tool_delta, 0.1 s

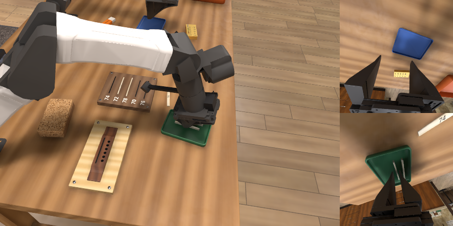R 81 540 412, 33 94 2, 32 -13 94, 15. L -33 451 825, 3 100 2, 11 -2 99, 75. Camera 563, 5 77 63, 100 -7 0

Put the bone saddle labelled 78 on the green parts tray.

R495503488500500500499 L500500500
